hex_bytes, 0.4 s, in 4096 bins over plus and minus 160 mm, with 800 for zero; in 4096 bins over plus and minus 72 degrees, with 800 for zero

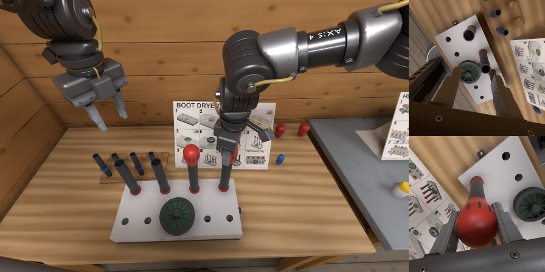R 71 417 320, 1 100 0, -38 0 -93, 46. L -214 273 313, -1 100 1, 61 0 79, 44. Base. Camera 696, 0 73 69, 100 0 0

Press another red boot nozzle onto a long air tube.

8007F484280080080073A800800800800800800991800800800
